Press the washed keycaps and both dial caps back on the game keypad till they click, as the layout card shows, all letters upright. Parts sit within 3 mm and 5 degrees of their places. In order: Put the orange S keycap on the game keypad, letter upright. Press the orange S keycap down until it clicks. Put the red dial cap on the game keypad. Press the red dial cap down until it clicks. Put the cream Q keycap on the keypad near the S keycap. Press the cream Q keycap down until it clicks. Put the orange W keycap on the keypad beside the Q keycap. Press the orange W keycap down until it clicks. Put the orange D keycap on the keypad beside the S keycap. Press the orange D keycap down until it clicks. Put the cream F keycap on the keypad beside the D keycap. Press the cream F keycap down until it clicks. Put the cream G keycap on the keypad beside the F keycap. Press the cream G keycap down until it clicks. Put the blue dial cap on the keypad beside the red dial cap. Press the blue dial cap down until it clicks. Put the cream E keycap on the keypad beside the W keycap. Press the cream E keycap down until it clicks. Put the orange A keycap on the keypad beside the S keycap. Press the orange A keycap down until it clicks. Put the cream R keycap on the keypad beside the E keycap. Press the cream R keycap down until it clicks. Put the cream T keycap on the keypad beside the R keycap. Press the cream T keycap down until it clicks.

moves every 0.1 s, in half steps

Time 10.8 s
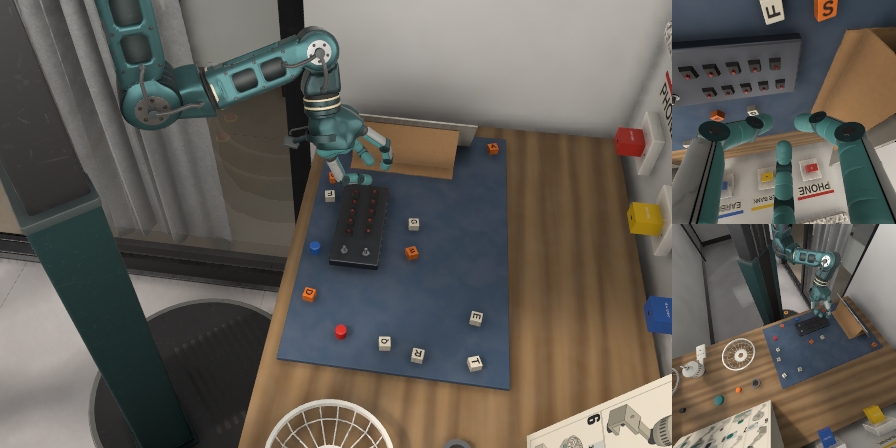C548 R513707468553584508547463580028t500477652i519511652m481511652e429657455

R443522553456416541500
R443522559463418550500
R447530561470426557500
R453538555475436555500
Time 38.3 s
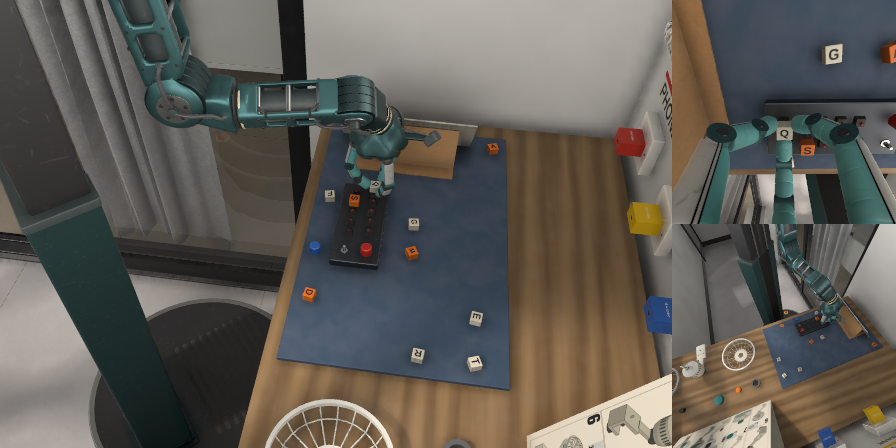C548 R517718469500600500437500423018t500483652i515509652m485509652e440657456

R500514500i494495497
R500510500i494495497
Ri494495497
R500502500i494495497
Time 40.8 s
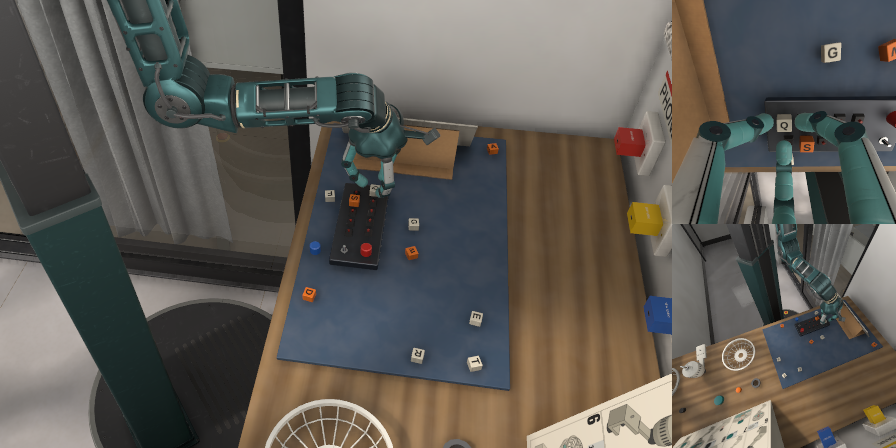C548 R517717469500600500437500423028t500478652i520511653m481511652e439657456

R500500500t500501500i498499500
Rt500505500i495497500m503498501
hold
Rt500505500i495497500m504498500
Rt500505500i495497500m505497500
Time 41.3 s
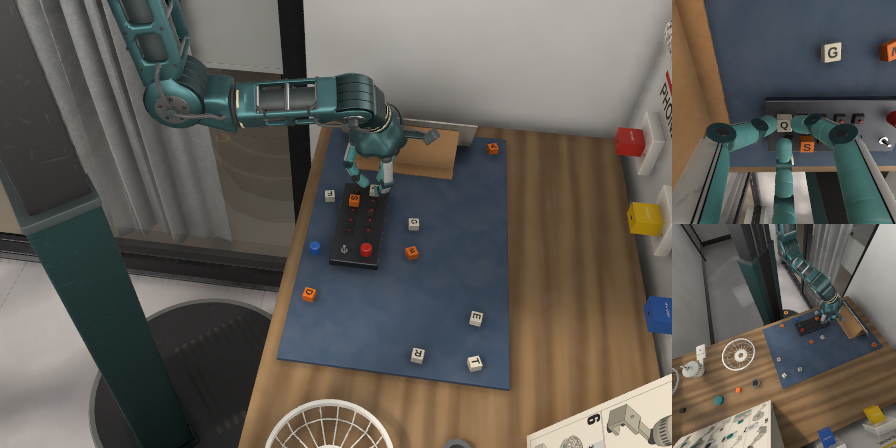C548 R517717469500600500437500422018t500483653i515508653m484509653e439657456

Rt500505500i495497500m505497500
Rt500505500i495497500m505497500
Rt500505500i495497500m505497500
Rt500505500i495497500m505497500
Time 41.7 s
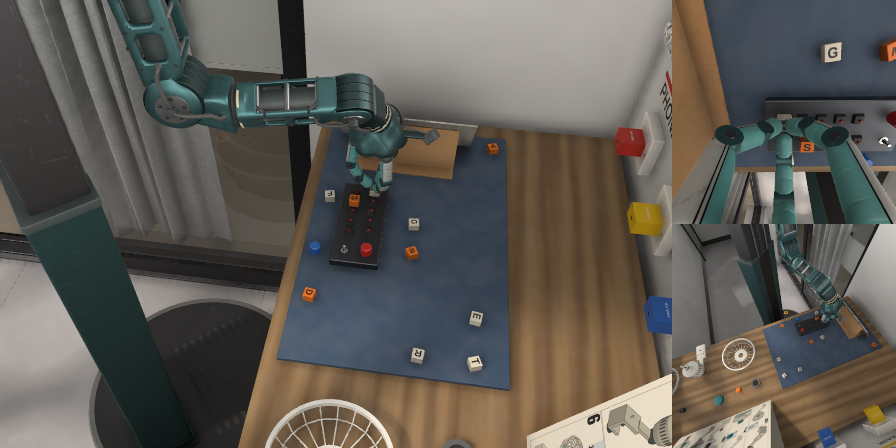C548 R517717469500600500437500422006t500489653i509505653m490506653e439657456

Rt500505500i494497500m505497500
Rt500505500i496497499m505497499
R500502500t500505498i493496496m507496497
R500506500t500506497i492496495m507496496
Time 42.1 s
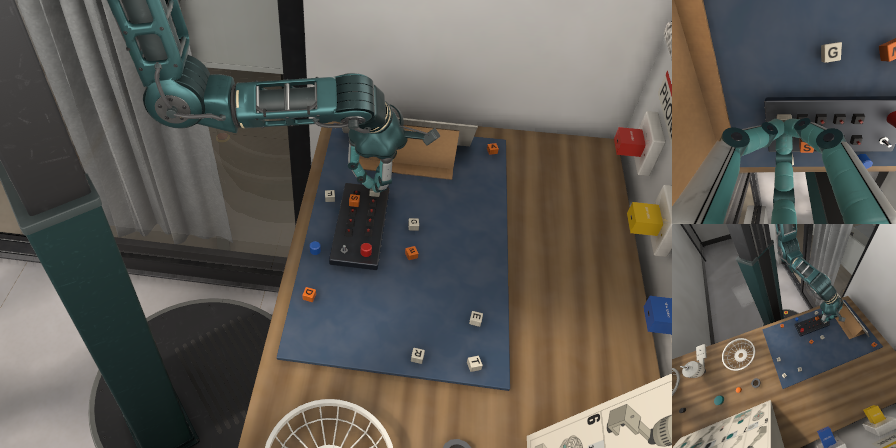C548 R517717469500600500437500422000t500492653i506504653m493504653e439657456

R498512499i493496496
R496518500t500505498
R494522500t500512494i484491491m515492491
R492526499t500522486i472484478m527484479
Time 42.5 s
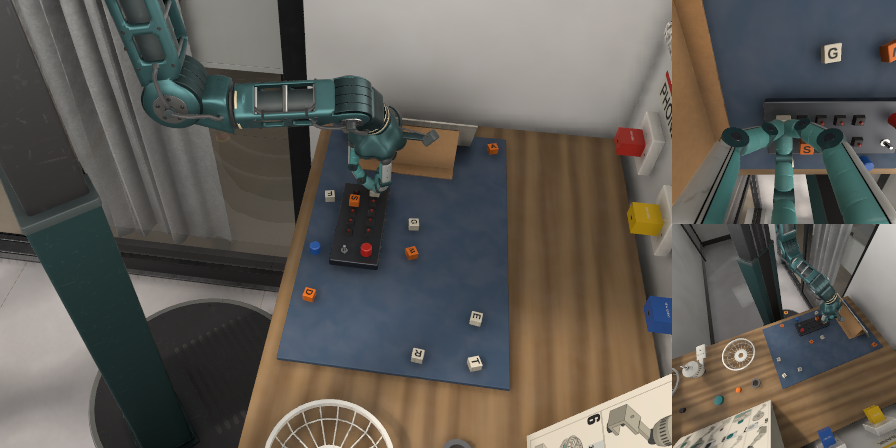C548 R517718468502600500437501423000t500493653i506503653m494504652e439656456

R492528499t500530478i463479465m536479466
hold
hold
R495508502
R499490502500498500500i465480466m534480467
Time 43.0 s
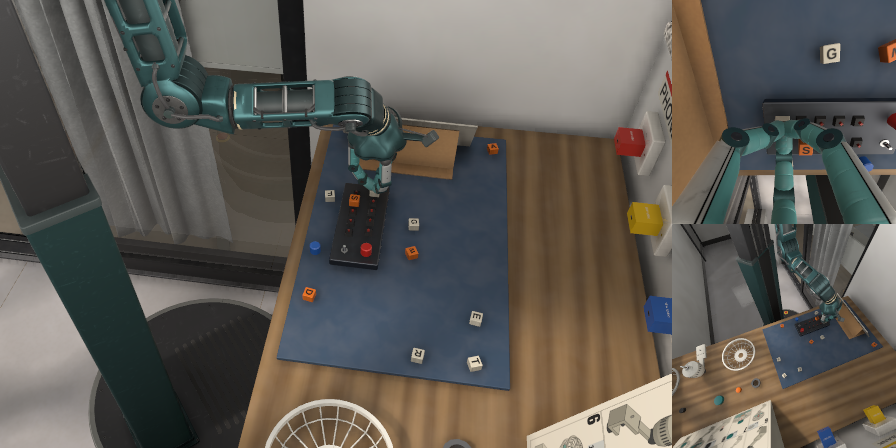C548 R517718468501600500437501423000t500494652i505503652m495503652e439657456

R502476494503492469500t500519487i474485478m524486479
R502468484506486436500t500499496i496498494m504498494
R497474473500480427500t500485500i512507500m488507500
R505484465492476433500t500484501i514508501m486508501
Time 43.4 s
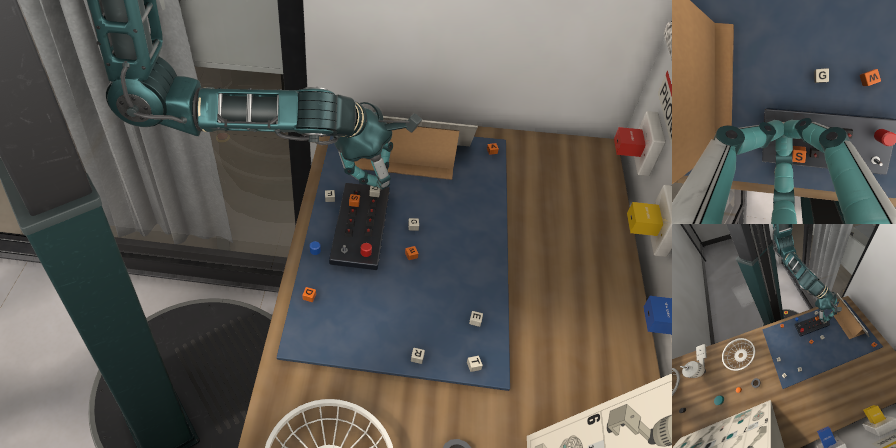C548 R518713466536593504449523417001t500490650i507504651m493504650e423656458

R519494451479468445500i513507502
R533500436460458459500
R548502415444444485500
R552502404436434512500
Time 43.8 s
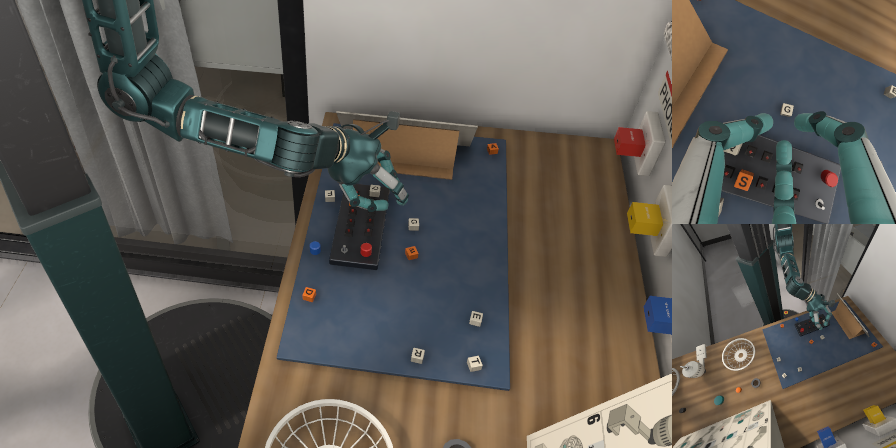C548 R525712452561579497484509402029t500477652i519511652m480511652e426657459

R545506417454440547500
R535510438476456574500
R527512459490470576500
R518514477502482563500
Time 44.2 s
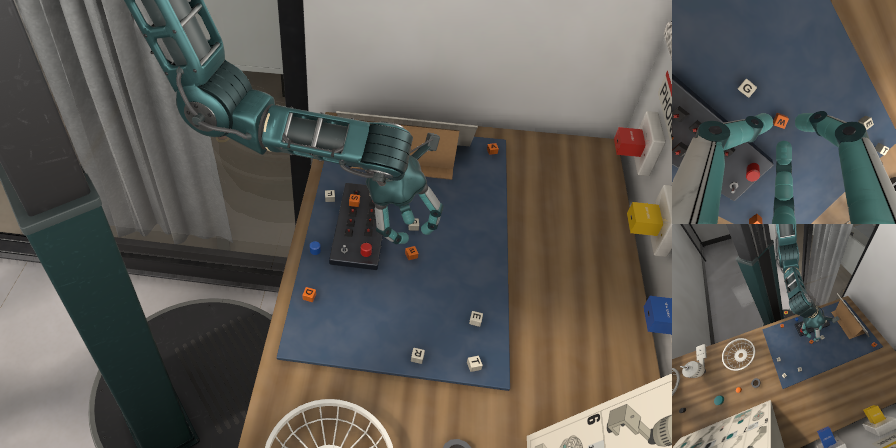C548 R531714438525597496522490403029t500477652i520511653m480511653e459652446

R511518487505490549500
R505520493503494531500
R498520499502498516500
hold
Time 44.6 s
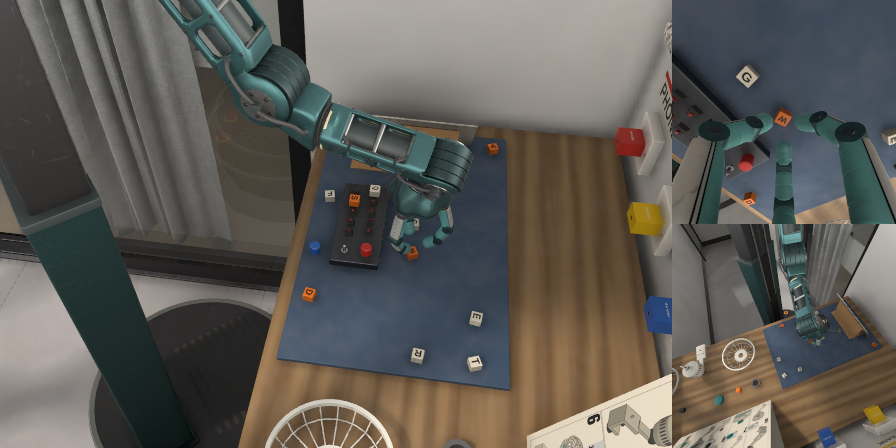C548 R532719436500600500528500404029t500477652i520511653m480511653e477642440

R500504500500500500500
hold
hold
R500514500
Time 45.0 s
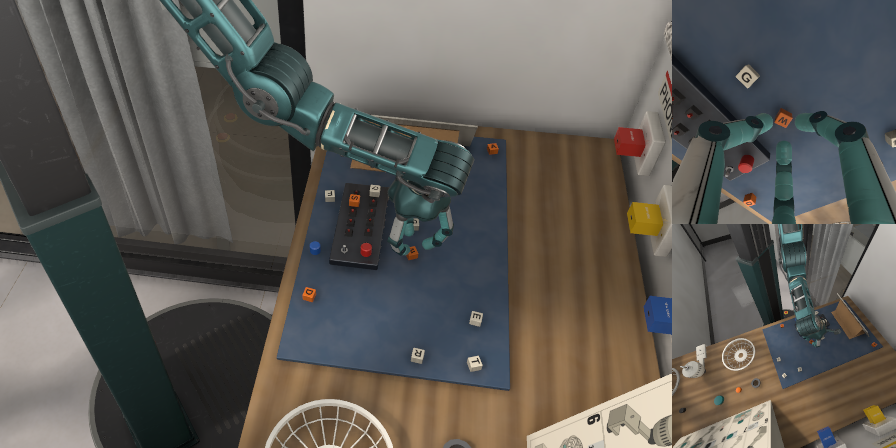C548 R532719436500600500529500404029t500477652i520511653m480511653e478642440

R500526500
R501526498500498500500
R501522498
R500516500
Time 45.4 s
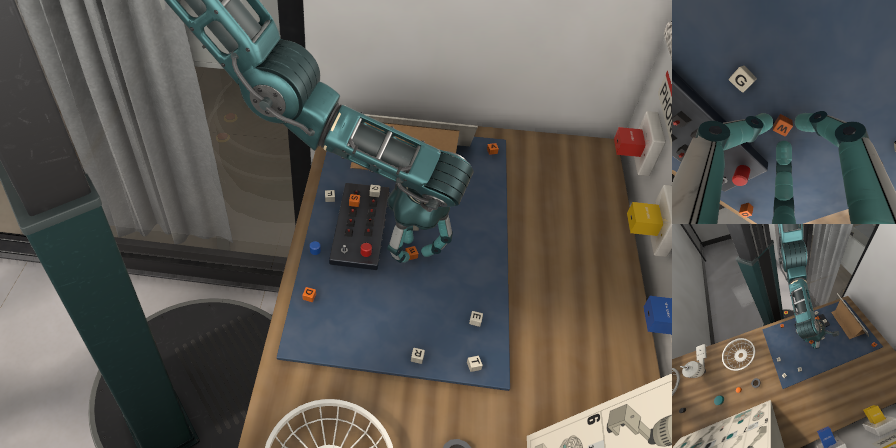C548 R532724436500600500529500404029t500477652i520511653m480511653e481639439

R500510500t500503500i497499500m503499500
R500504500t500505500i495497500m504497500
Rt500505500
Rt500505500i495497500m505497500
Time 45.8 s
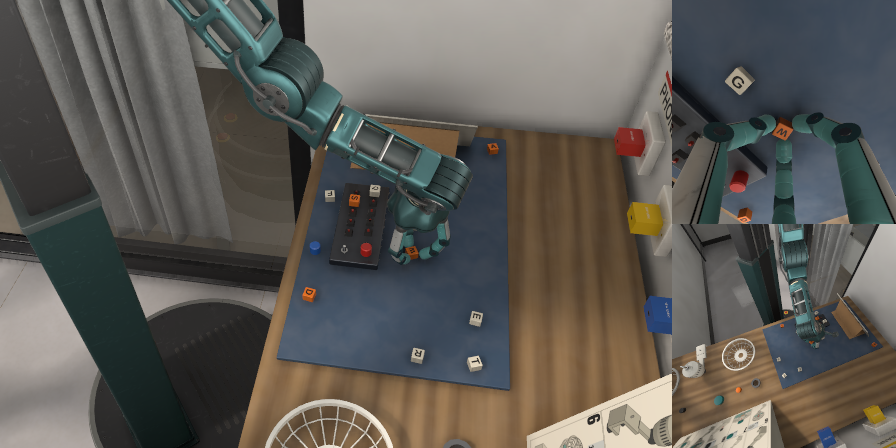C548 R532726436500600500529500404022t500481653i516509653m483510653e481639439

Rt500505500i495497500m505497500
Rt500502499i497498498m503498498
Rt500505497i493496496m507496496
Rt500506496i491495494m509495494
hold
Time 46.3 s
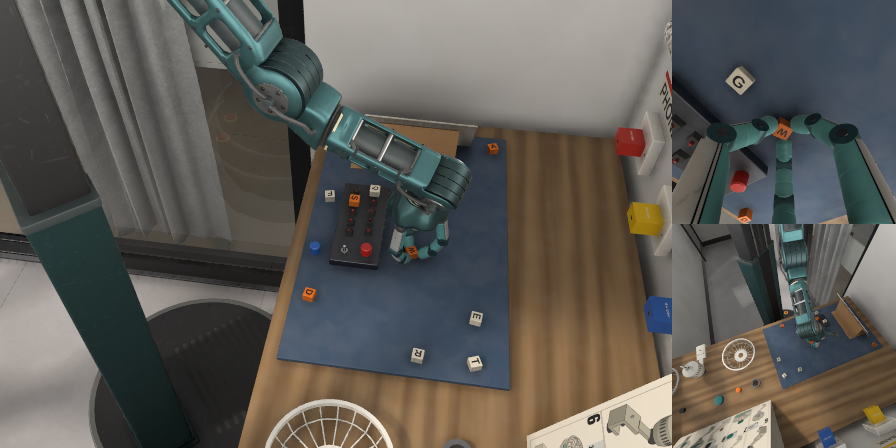C548 R532726436500600500529500404018t500483652i515509652m485509652e481639439

Rm508495496
Rt500505498i492495496
hold
hold
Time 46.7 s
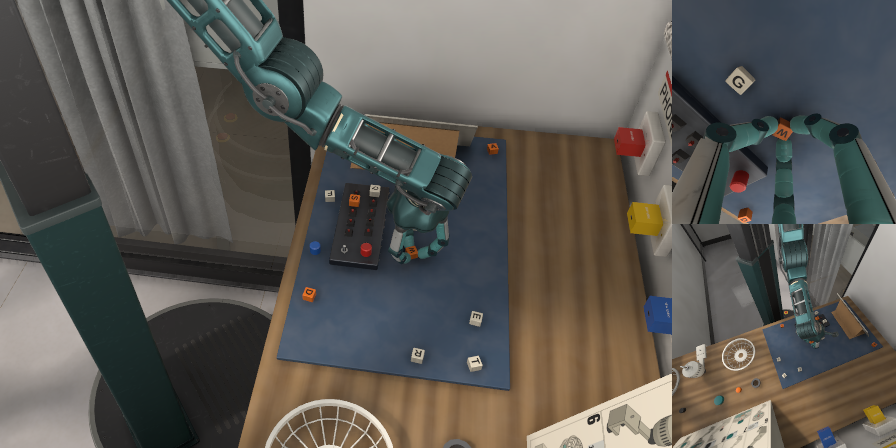C548 R532726436500600500529500404018t500484652i515508652m485509652e481639439

R500488500
R500476500500498496500
R497472503496492483500
R493470506492486471500
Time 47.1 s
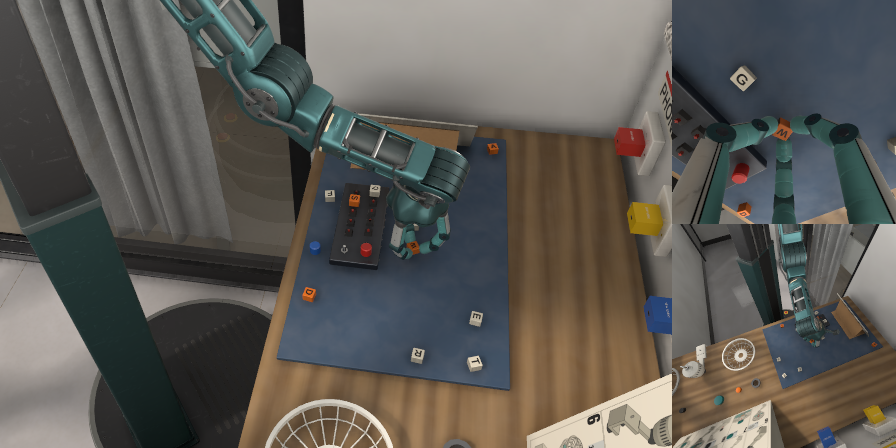C548 R532722436505600499532497405018t500483652i515508652m485509652e475643441

R487470512488474459500
R482472519480456447500
R480476524470442444500
R478482528460432448500
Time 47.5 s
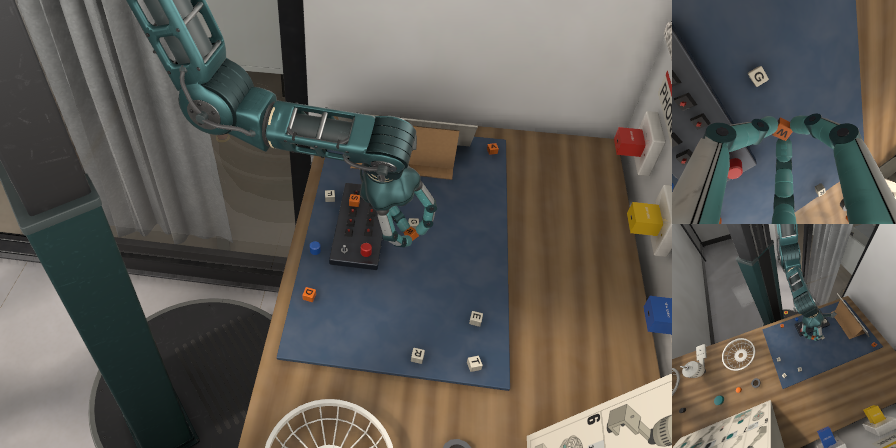C548 R530715439541591492552469420018t500483652i515508652m485509652e452654450

R478488530454424459500
R478492534448418478500
R477494536443416493500
R480496535442418501500
